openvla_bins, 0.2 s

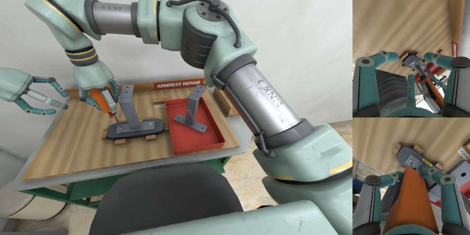R -225 -40 415, -2 66 75, 97 -17 18, 41, tips 0 -28 145, 29 14 146, -23 12 146. L -404 -47 430, 39 39 83, -4 -90 44, 62, tips 0 39 141, 33 -20 141, -34 -20 141. Base. Head -8 48. Camera 1317, 0 -67 -74

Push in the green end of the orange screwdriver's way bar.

128 128 128 128 128 128 47 128 128 128 128 128 128 128 128 128 128 128 128 128 128 128 112 128 128 128 128 128 128 128 128 128 128 128 128 128 128
